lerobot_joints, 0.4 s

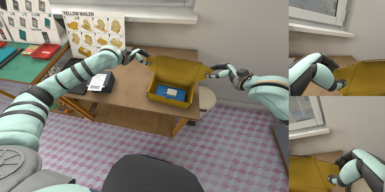R joints 41 58 -28 114 54 -48 105, 591 -154 863, 23 79 -57, 96 -28 0, 19, tips 13 24 104, 18 56 105, 4 54 105. L joints 53 57 -38 102 73 -39 82, 619 122 863, 7 -82 -57, -100 -9 0, 20, tips 13 -22 104, 18 -55 105, 3 -54 105. Torso joints 149. Base. Head 14 45. Camera 200 20 1243, 49 17 -86, 24 -97 -6
{"right_j1.pos": 41.4, "right_j2.pos": 58.2, "right_j3.pos": -28.3, "right_j4.pos": 114.0, "right_j5.pos": 54.3, "right_j6.pos": -47.8, "right_j7.pos": 104.9, "right_grip.pos": 24, "right_thumb_x.pos": 12.6, "right_thumb_y.pos": 23.6, "right_thumb_z.pos": 104.3, "right_index_x.pos": 18.2, "right_index_y.pos": 56.3, "right_index_z.pos": 104.9, "right_middle_x.pos": 3.6, "right_middle_y.pos": 54.4, "right_middle_z.pos": 105.1, "left_j1.pos": 53.0, "left_j2.pos": 57.1, "left_j3.pos": -37.9, "left_j4.pos": 101.5, "left_j5.pos": 72.7, "left_j6.pos": -39.0, "left_j7.pos": 82.5, "left_grip.pos": 25, "left_thumb_x.pos": 13.0, "left_thumb_y.pos": -22.3, "left_thumb_z.pos": 104.3, "left_index_x.pos": 17.6, "left_index_y.pos": -55.3, "left_index_z.pos": 105.0, "left_middle_x.pos": 3.0, "left_middle_y.pos": -54.2, "left_middle_z.pos": 105.4, "t1.pos": 149.1, "forward.pos": 0.0, "left.pos": 0.0, "turn_left.pos": 0.0, "pan.pos": 14.3, "tilt.pos": 44.8}

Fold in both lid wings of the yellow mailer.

{"right_j1.pos": 41.4, "right_j2.pos": 58.2, "right_j3.pos": -28.3, "right_j4.pos": 114.0, "right_j5.pos": 54.3, "right_j6.pos": -47.8, "right_j7.pos": 104.9, "right_grip.pos": 9, "right_thumb_x.pos": 12.7, "right_thumb_y.pos": 28.7, "right_thumb_z.pos": 104.3, "right_index_x.pos": 18.1, "right_index_y.pos": 50.2, "right_index_z.pos": 105.0, "right_middle_x.pos": 3.6, "right_middle_y.pos": 46.7, "right_middle_z.pos": 105.1, "left_j1.pos": 53.0, "left_j2.pos": 57.1, "left_j3.pos": -37.9, "left_j4.pos": 101.5, "left_j5.pos": 72.7, "left_j6.pos": -39.0, "left_j7.pos": 82.5, "left_grip.pos": 10, "left_thumb_x.pos": 13.0, "left_thumb_y.pos": -27.9, "left_thumb_z.pos": 104.3, "left_index_x.pos": 17.6, "left_index_y.pos": -49.0, "left_index_z.pos": 105.1, "left_middle_x.pos": 3.0, "left_middle_y.pos": -45.4, "left_middle_z.pos": 105.5, "t1.pos": 149.1, "forward.pos": 0.1, "left.pos": 0.0, "turn_left.pos": 0.0, "pan.pos": 14.1, "tilt.pos": 44.8}
